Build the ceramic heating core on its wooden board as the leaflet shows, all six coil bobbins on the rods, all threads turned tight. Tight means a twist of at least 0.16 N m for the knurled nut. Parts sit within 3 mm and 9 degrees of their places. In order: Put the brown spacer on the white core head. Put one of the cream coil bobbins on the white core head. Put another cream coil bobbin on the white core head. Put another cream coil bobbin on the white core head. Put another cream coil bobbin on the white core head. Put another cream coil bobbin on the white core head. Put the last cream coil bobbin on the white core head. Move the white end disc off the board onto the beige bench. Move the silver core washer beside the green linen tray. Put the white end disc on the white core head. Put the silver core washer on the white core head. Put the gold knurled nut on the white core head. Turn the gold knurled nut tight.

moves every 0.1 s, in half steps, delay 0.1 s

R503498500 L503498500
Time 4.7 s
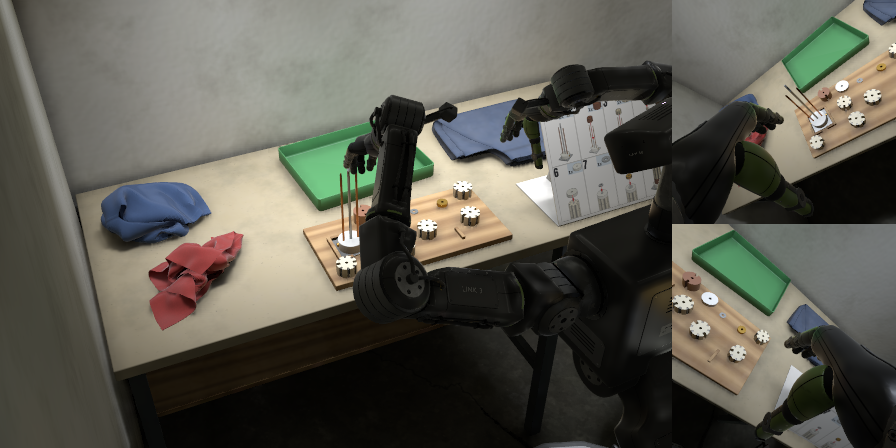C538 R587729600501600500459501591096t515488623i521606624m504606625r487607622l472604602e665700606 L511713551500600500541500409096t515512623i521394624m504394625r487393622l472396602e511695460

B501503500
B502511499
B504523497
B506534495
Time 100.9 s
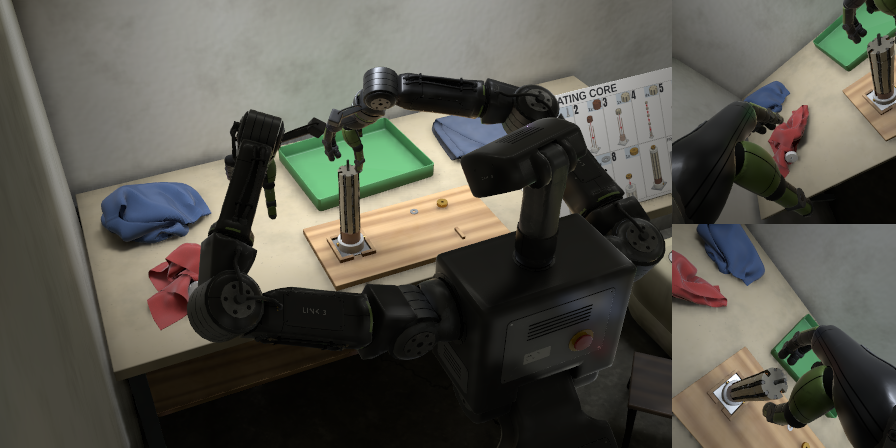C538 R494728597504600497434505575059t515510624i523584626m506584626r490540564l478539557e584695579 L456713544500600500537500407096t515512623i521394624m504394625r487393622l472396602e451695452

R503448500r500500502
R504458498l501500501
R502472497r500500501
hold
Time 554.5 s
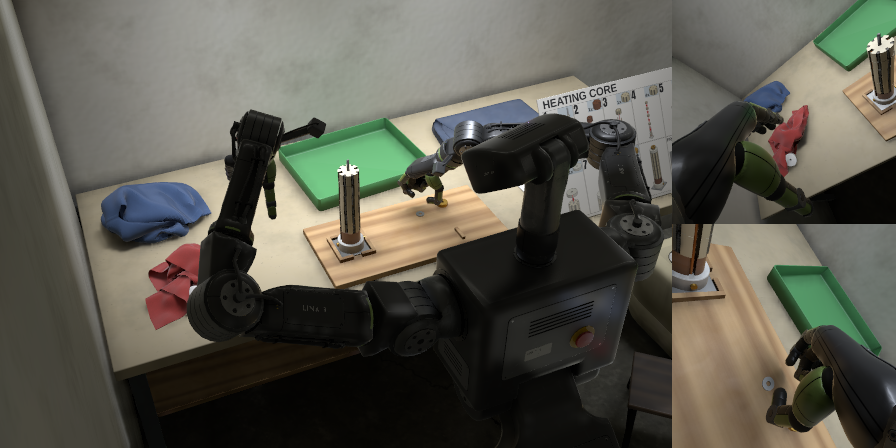C538 R538781627500600500417500555018t517524606i517570608m506543574r490540566l478539559e632726596 L456713544500600500537500407096t515512623i521394624m504394625r487393622l472396602e451695452

R503514500
R503532500
R503540500
R503538500
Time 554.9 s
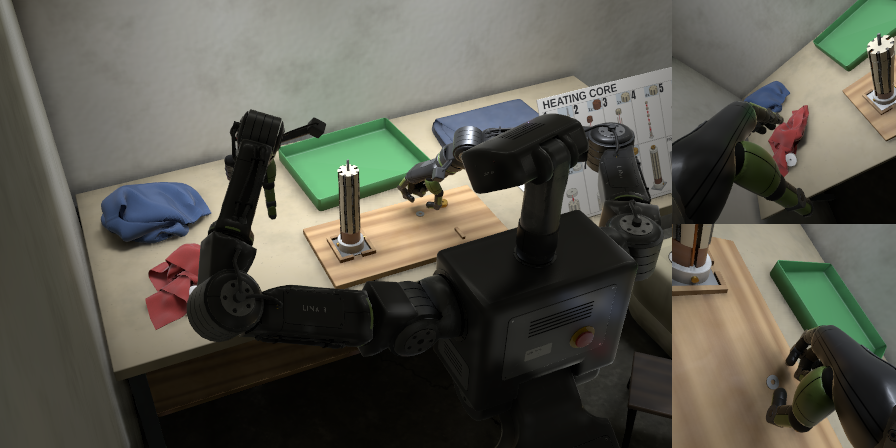C538 R538785627500600500417500555018t517524606i517570608m506543574r490540566l478539559e632728596 L456713543500600500537500407096t515512623i521394624m504394625r487393622l472396602e451695452

R501530498
R502518497
R503508500
hold
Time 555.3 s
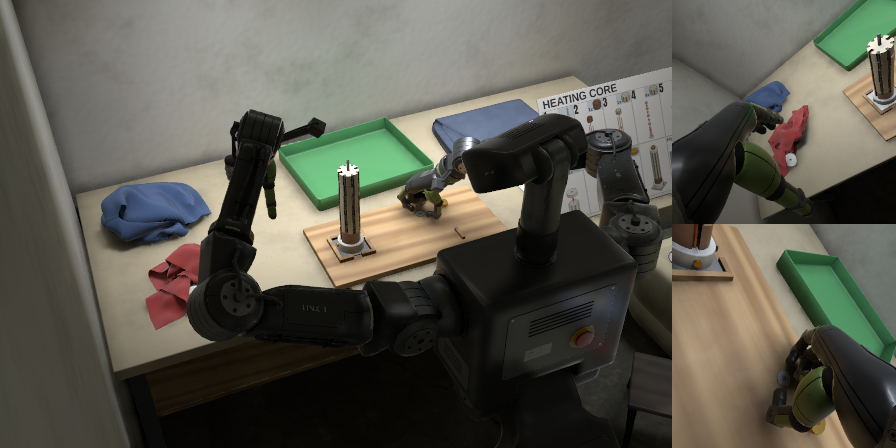C538 R538791627500600500417500555018t517524606i517570608m506543574r490540566l478539559e632732596 L456713544500600500537500407096t515512623i521394624m504394625r487393622l472396602e451695452

R503498500
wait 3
Rt500505500i501495500
hold
hold
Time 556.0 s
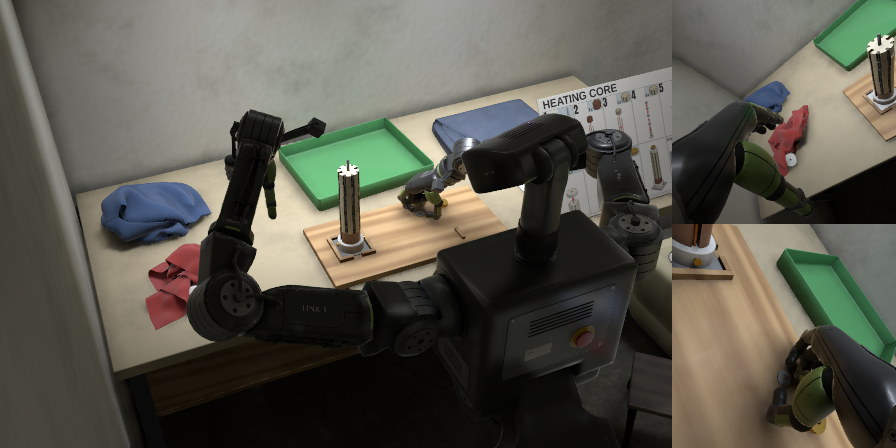C538 R538791627500600500417500555013t517527606i518567608m506543574r490540566l478539559e632732596 L456713544500600500537500407096t515512623i521394624m504394625r487393622l472396602e451695452

Ri500495500
Rt500501500i500495500
Rt500497500
Rt500496500i501495500
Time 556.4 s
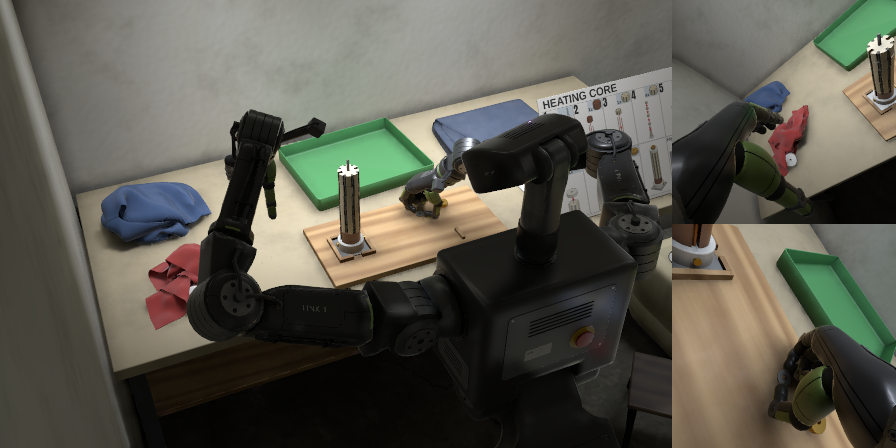C538 R538791627500600500417500555009t517529606i518562608m506543574r490540566l478539559e632732596 L456713544500600500537500407096t515512623i521394624m504394625r487393622l472396602e451695452

Ri501495500
Ri501495500
Ri501495500
Ri500495500
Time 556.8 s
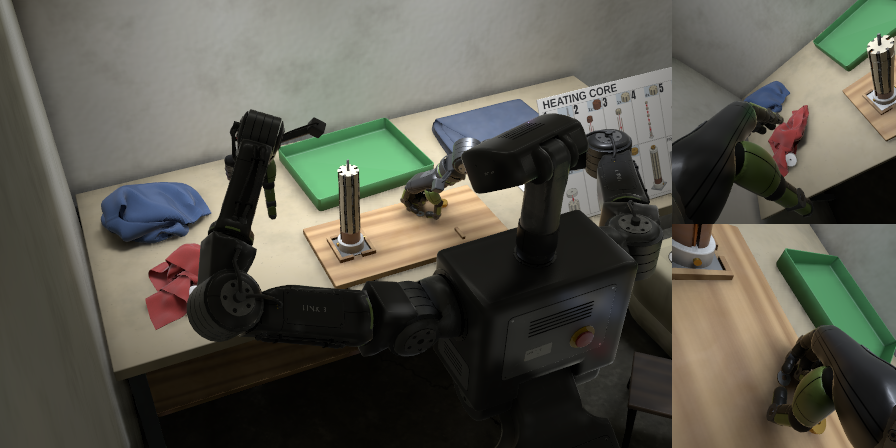C538 R538791627500600500417500555010t517525606i519556608m506543574r490540566l478539559e632732596 L456713544500600500537500407096t515512623i521394624m504394625r487393622l472396602e451695452

Ri500495500
Rt500501500i500499499
Rt500505499i500498498m500500498r500500498l501500499
Ri500498498m500500497r500500497l501500497
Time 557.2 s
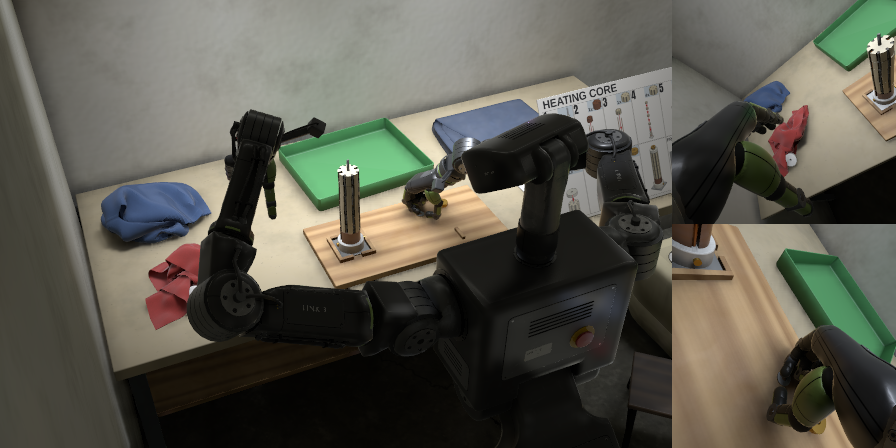C538 R538791627500600500417500555008t517526606i519553607m506543574r490540566l478539559e632732596 L456713544500600500537500407096t515512623i521394624m504394625r487393622l472396602e451695452

Rt500504499m500500497
Rt500503501i500499501m500500502r500500502l500500502
Rt500504501
Rt500504501
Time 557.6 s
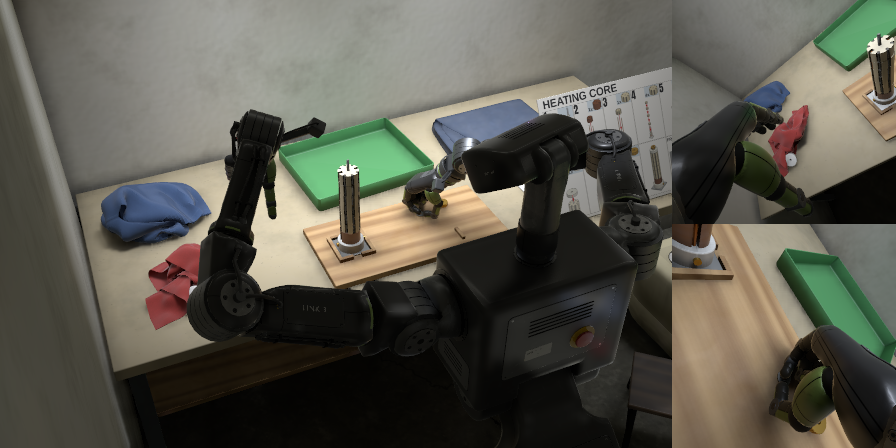C538 R538791627500600500417500555001t517531606i519551607m506543573r490540565l479539558e632732596 L456713544500600500537500407096t515512623i521394624m504394625r487393622l472396602e451695452

Rt500505500
Rt500505500
Rt500505500
Rt500505500
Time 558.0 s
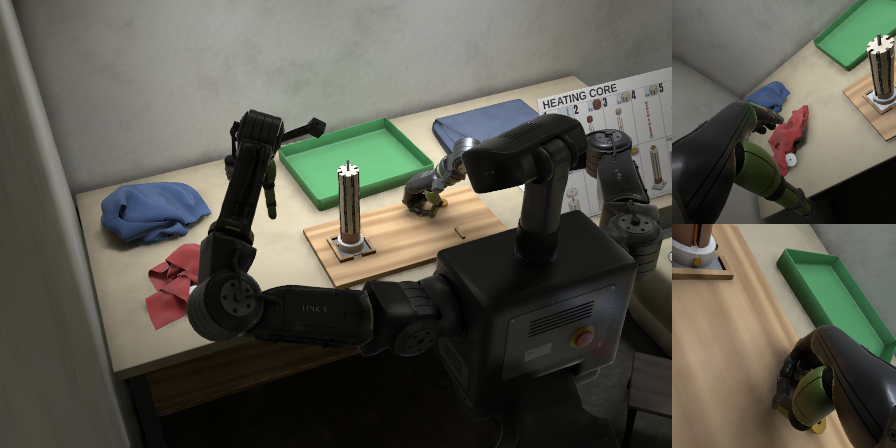C538 R538791627500600500417500555000t517538607i519551607m506543574r490540566l479539560e632732596 L456713544500600500537500407096t515512623i521394624m504394625r487393622l472396602e451695452

Rt500505500
Rt500502500
Rt500502498i500497499m500500499r500500499l500500499
Rt501503497i501495497m500500497r500500497l500500497
R503492500t501502498i501497498m500500498r500500498l501500498
R503480500t500495500i499506500
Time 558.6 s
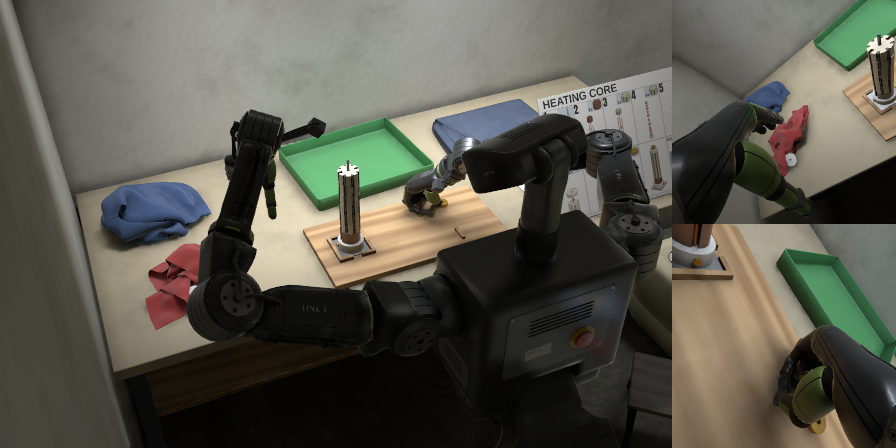C538 R538791627500600500417500555000t517540606i519551608m506543573r490540565l478539559e632732596 L456713544500600500537500407096t515512623i521394624m504394625r487393622l472396602e451695452

R501466498t500488501i498516501m500500502r500500501l500500501
R502462497t499487501i497517501r500500502l500500502
R503462500t499488501i498514500
R503466500t500493501
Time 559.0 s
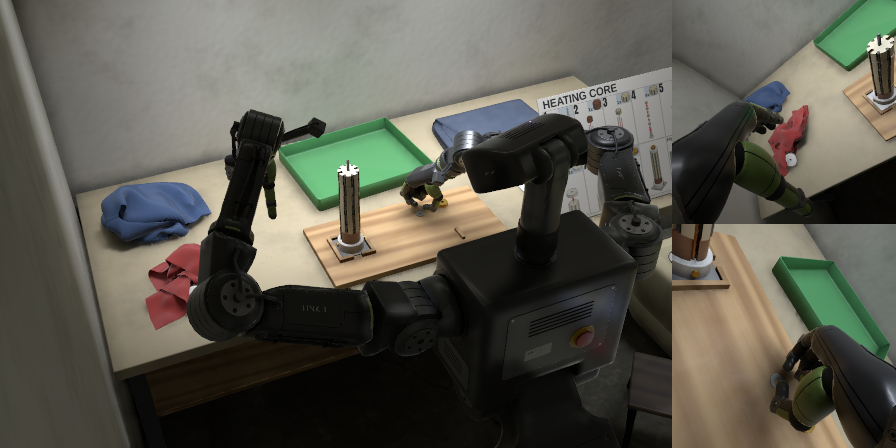C538 R538786627500600500417500555008t517530607i518564608m506543573r490540565l478539559e632729596 L456713543500600500537500407096t515512623i521394624m504394625r487393622l472396602e451695452

R501474498t500497500e497482500
R501486498t500499499
hold
hold
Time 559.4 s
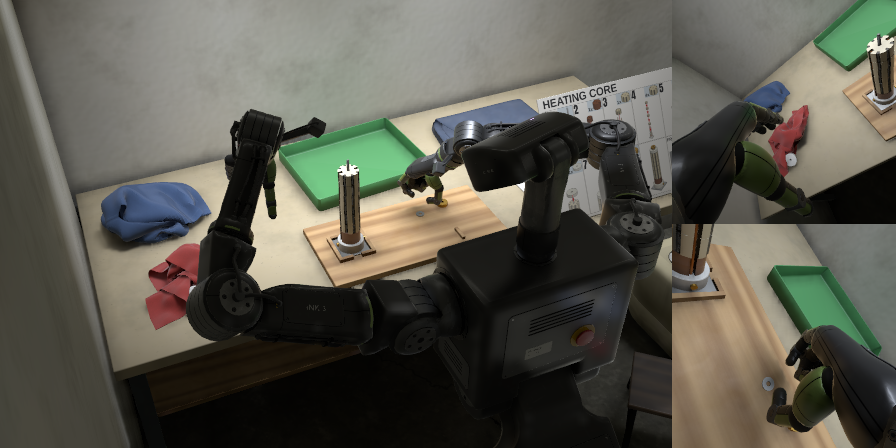C538 R538781627500600500417500555018t517524607i517571608m506543574r490540566l479539560e632726596 L456713543500600500537500407096t515512623i521394624m504394625r487393622l472396602e451694452

hold
R504514498
R504530498
R503540500
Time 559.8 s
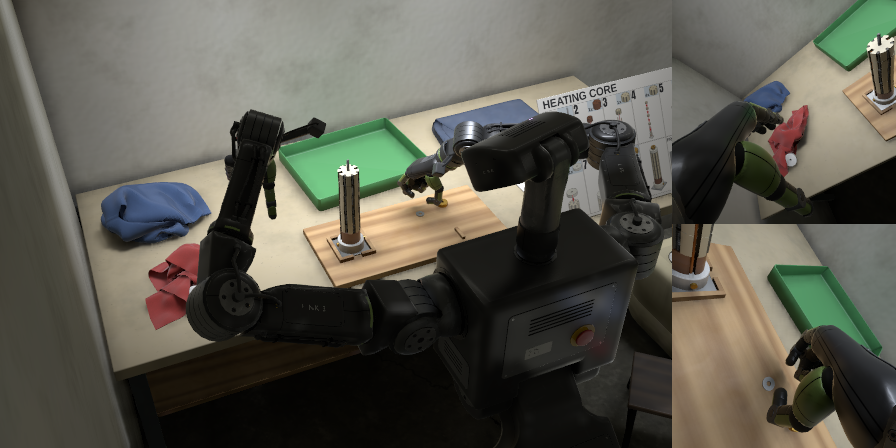C538 R538783627500600500417500555018t517524606i517571608m506543574r490540566l479539560e632728596 L456713543500600500537500407096t515512623i521394624m504394625r487393622l472396602e451694452

R503538500
R501528498
R503518500
hold
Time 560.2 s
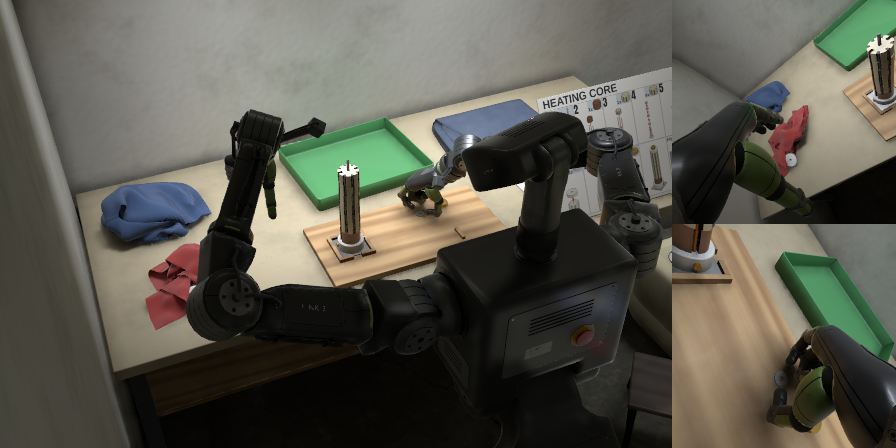C538 R538790627500600500417500555018t517524606i517571608m506543574r490540566l479539560e632732596 L456713544500600500537500407096t515512623i521394624m504394625r487393622l472396602e451694452

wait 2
R501498498
hold
Rt501505500i501495500
hold
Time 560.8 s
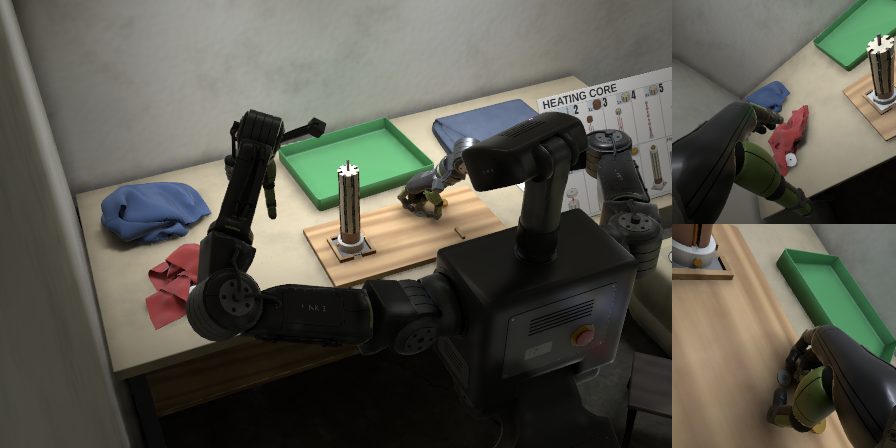C538 R538791627500600500417500555017t517525606i517570608m506543574r490540566l479539560e632732596 L456713544500600500537500407096t515512623i521394624m504394625r487393622l472396602e451694452

hold
Rt500502500i500495500
Ri500495500
Rt499497500i500495500
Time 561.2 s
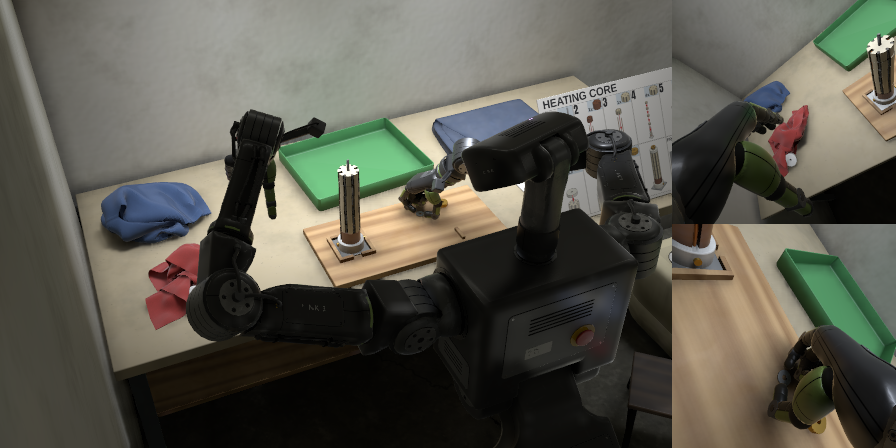C538 R538791627500600500417500555009t518529606i518563608m506543574r490540566l479539560e632732596 L456713544500600500537500407096t515512623i521394624m504394625r487393622l472396602e451694452

Rt500496500i501495500
Rt500496500i501495500
Ri501495500
Ri500495500
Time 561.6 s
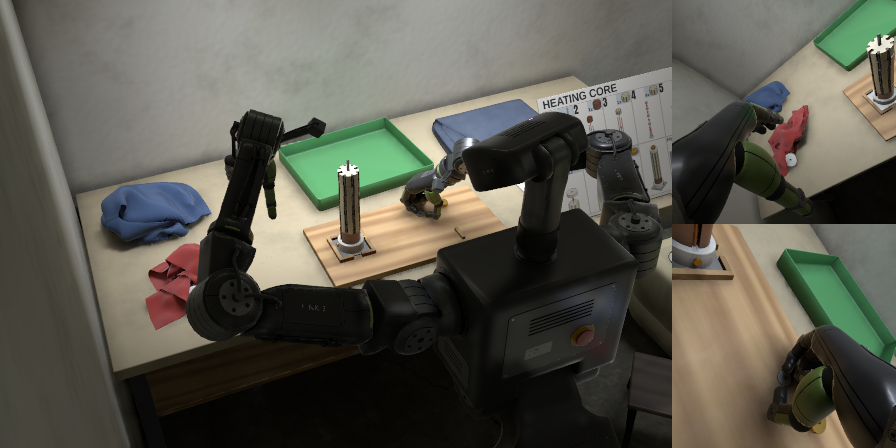C538 R538791627500600500417500555010t517525606i519557608m506543574r490540566l479539560e632732596 L456713544500600500537500407096t515512623i521394624m504394625r487393622l472396602e451694452

Ri500495500
Ri501495500
Rt500502500i500499499
Rt500505499i500497498m500500498r500500497l500500498
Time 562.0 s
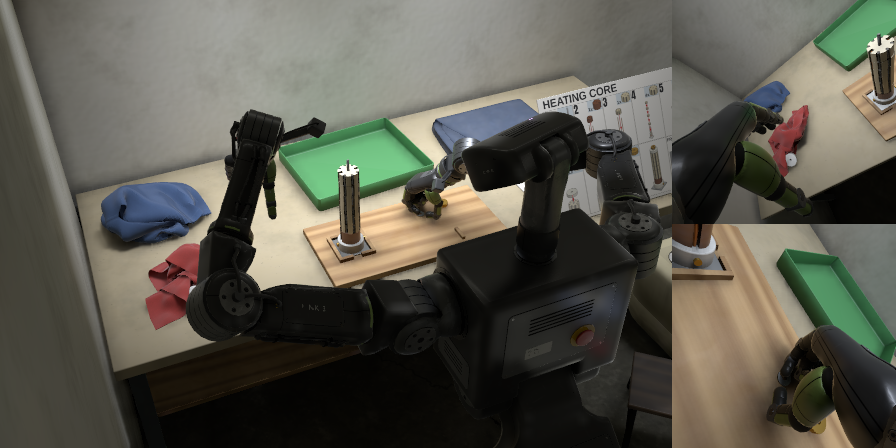C538 R538791627500600500417500555008t517525606i519552608m506543574r490540566l479539560e632732596 L456713544500600500537500407096t515512623i521394624m504394625r487393622l472396602e451694452

Rt500506499i500498498m500500497l501500497
Rm500500497r500500497
Rt500504501i500500502m500500502r500500502l500500502
Rt500504501i500500502
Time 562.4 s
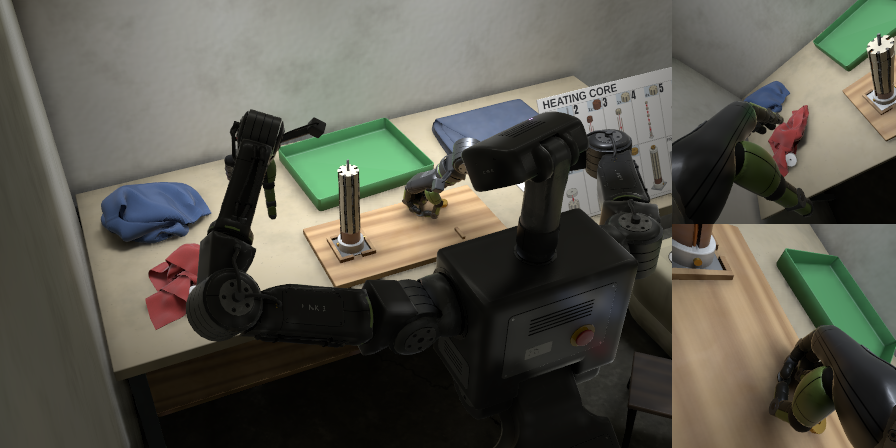C538 R538791627500600500417500555001t517531605i520550606m507543571r490540563l479539557e632732596 L456713544500600500537500407096t515512623i521394624m504394625r487393622l472396602e451694452

Rt500504501
Rt500505500
Rt500505500
Rt500505500
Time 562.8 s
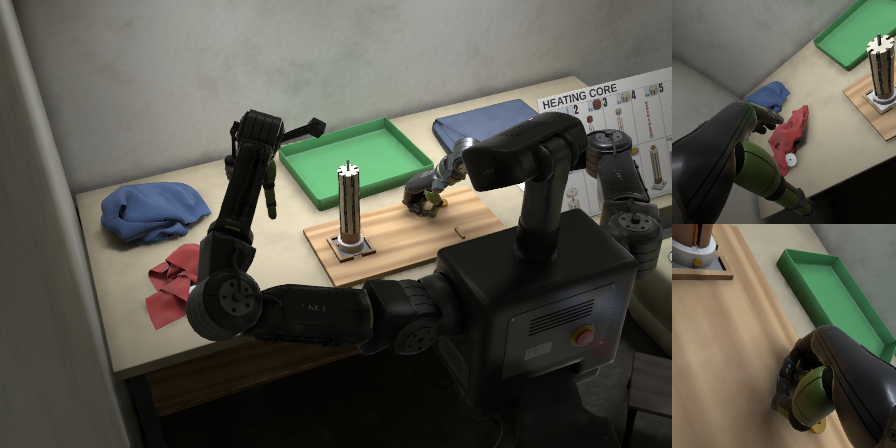C538 R538791627500600500417500555000t517536607i520551608m507543574r490540566l478539560e632732596 L456713544500600500537500407096t515512623i521394624m504394625r487393622l472396602e451694452

Rt500505500
Rt500505500
Rt500502498i500498498m500500499r500500499l501500499
R503492500t501500499i500499499
R503480500t500493499i499507499m499500500
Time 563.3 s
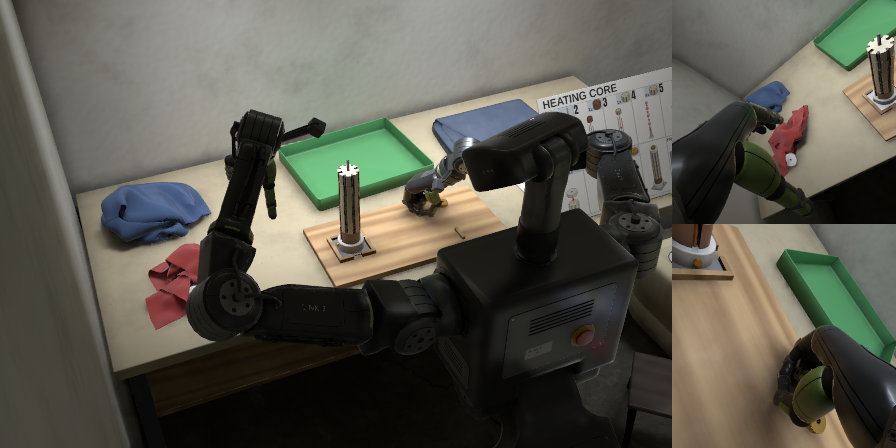C538 R538791627500600500417500555000t517540607i519551608m507543574r490540566l479539560e632732596 L456713543500600500537500407096t515512623i521394624m504394625r487393622l472396602e451694452

R503466500t500487500i498516500m500500501r500500501
R504462498t499486501i498517500r500500501l500500501
R502462497t500490501i499513500
R501464498t500495500i499506500e494478501
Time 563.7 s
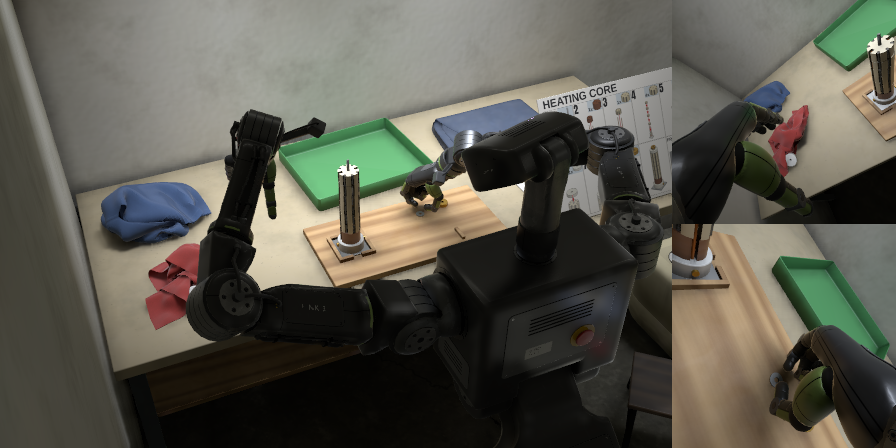C538 R538786627500600500417500555010t517529607i518565608m506543574r490540566l479539559e632729596 L456713544500600500537500407096t515512623i521394624m504394625r487393622l472396602e451694452

R501474498
R501488498
hold
hold
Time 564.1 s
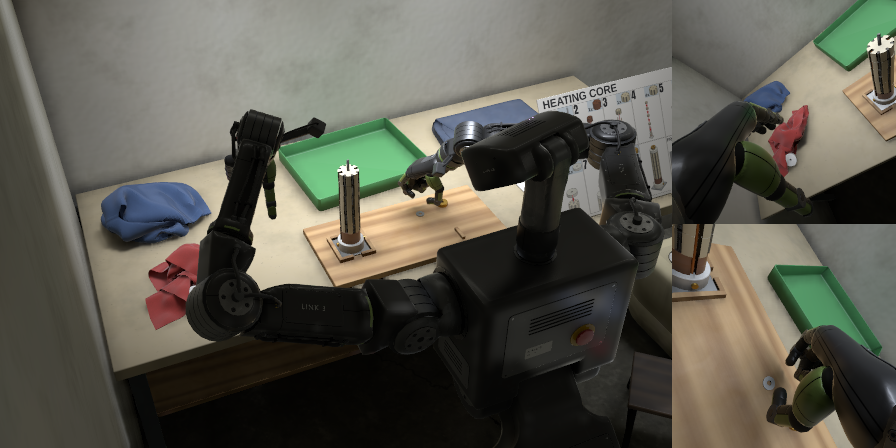C538 R538781627500600500417500555018t517524607i517570608m507543574r490540566l479539560e632726596 L456713544500600500537500407096t515512623i521394624m504394625r487393622l472396602e451694452

hold
R503514500
R503532500
R503540500
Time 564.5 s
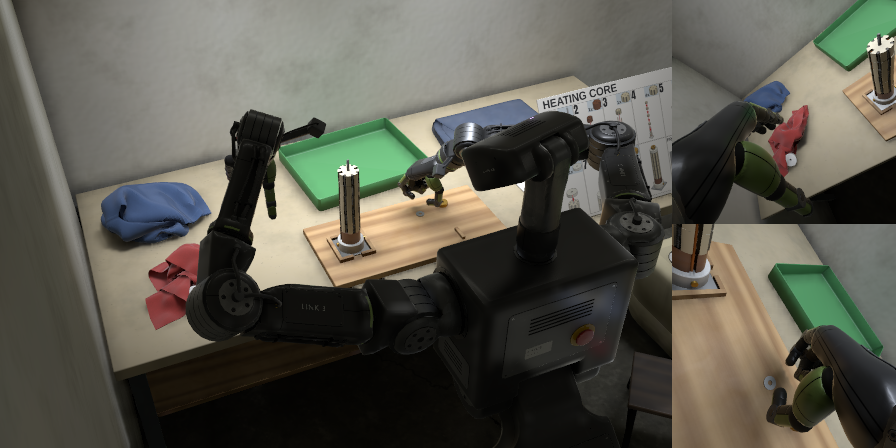C538 R538784627500600500417500555018t517524607i517570608m507543574r490540566l479539560e632728596 L456713543500600500537500407096t515512623i521394624m504394625r487393622l472396602e451694452

R502536501
R500528500
R503520500
hold
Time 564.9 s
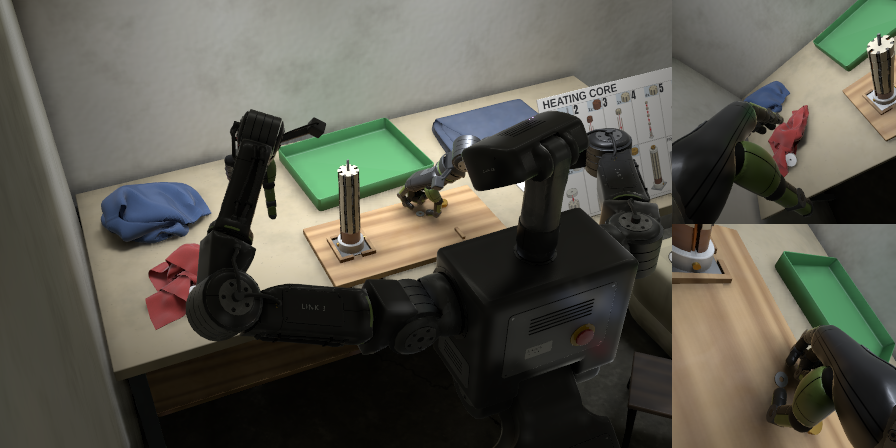C538 R538790627500600500417500555018t517524607i517570608m507543574r490540566l479539560e632731596 L456713544500600500537500407096t515512623i521394624m504394625r487393622l472396602e451694452

hold
R501498498
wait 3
Rt500505500i500495500
hold
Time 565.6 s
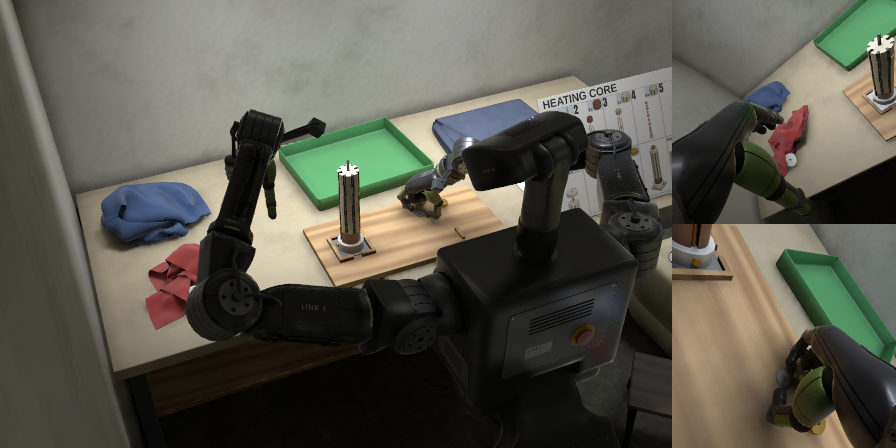C538 R538791627500600500417500555018t517524607i517570608m507543574r490540566l479539560e632732596 L456713544500600500537500407096t515512623i521394624m504394625r487393622l472396602e451694452

Ri501495500
Ri501495500
Ri500495500
Rt500497500i500495500
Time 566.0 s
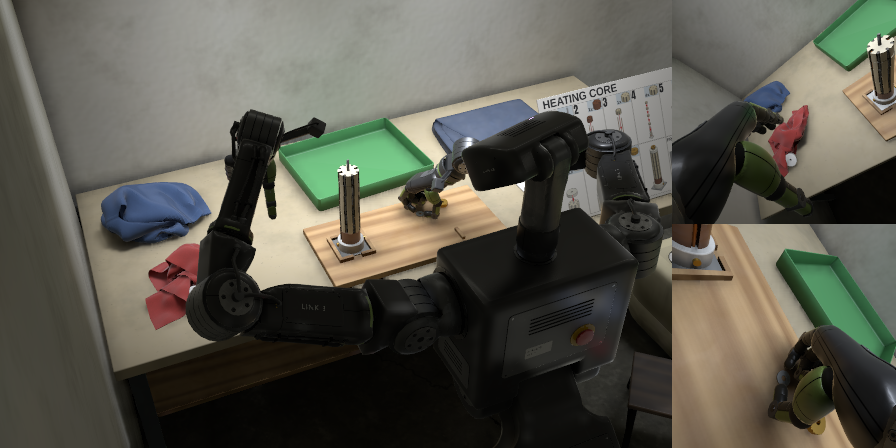C538 R538791627500600500417500555010t517529607i518564608m507543574r490540566l479539560e632732596 L456713544500600500537500407096t515512623i521394624m504394625r487393622l472396602e451694452

Rt500496500i501495500
Ri501495500
Ri501495500
Ri500495500
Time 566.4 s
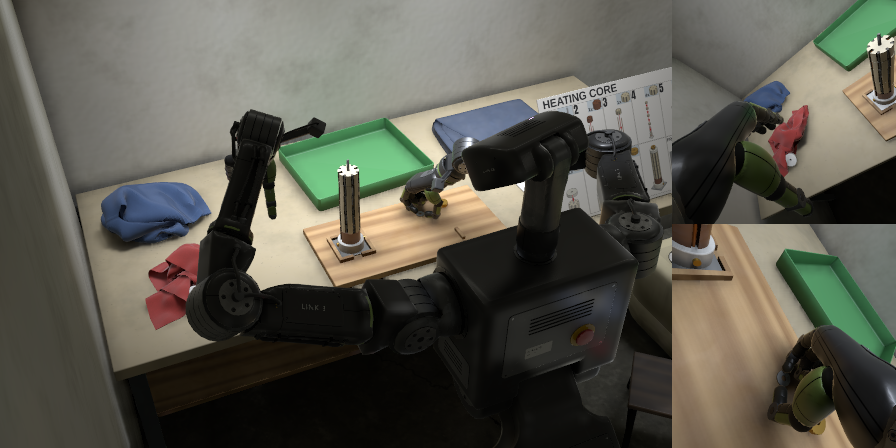C538 R538791627500600500417500555010t517526607i519559608m507543574r490540566l479539560e632732596 L456713544500600500537500407096t515512623i521394624m504394625r487393622l472396602e451694452

Ri500495500
Rt500501500i500497500
Rt500504499i500498499m500500499r500500499l500500499
Rt500505500i500498500m499500500
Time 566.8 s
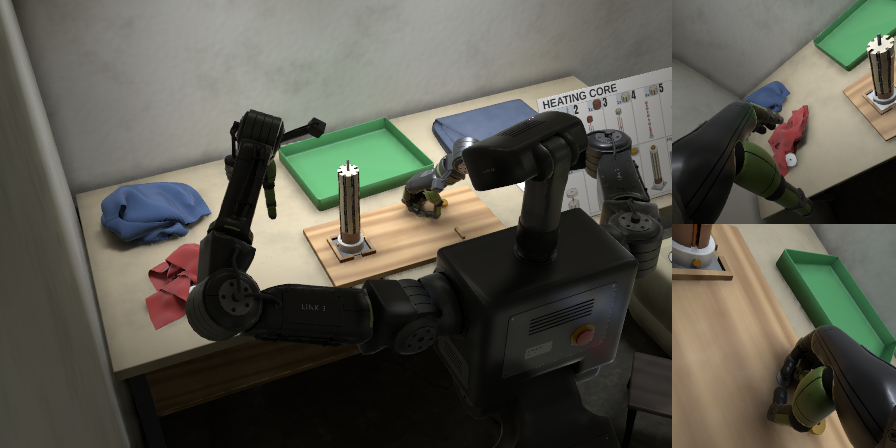C538 R538791627500600500417500555007t517526607i519553608m507543574r490540566l479539560e632732596 L456713544500600500537500407096t515512623i521394624m504394625r487393622l472396602e451694452

Rt500505500
Rt500505500m500500501
Rt500505500r500500501l500500501
Rt500505500
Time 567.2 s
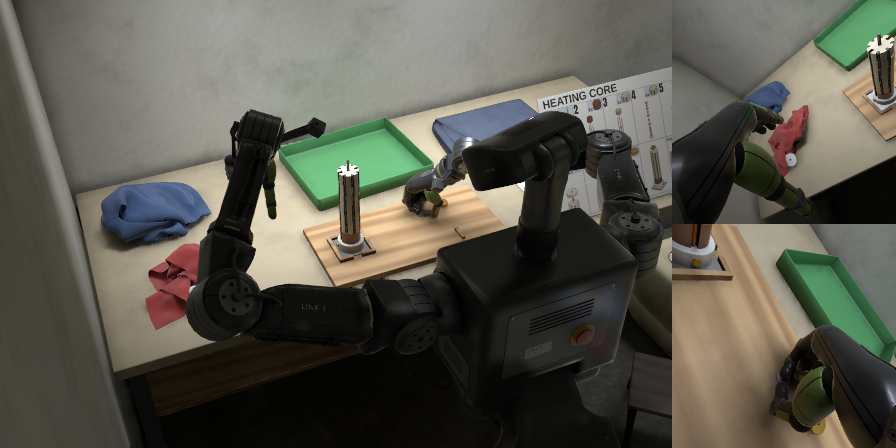C538 R538791627500600500417500555000t517533607i519552608m506543574r490540566l478539559e632732596 L456713544500600500537500407096t515512623i521394624m504394625r487393622l472396602e451694452

Rt500505500
Rt500505500
Rt500505500
Rt500505500
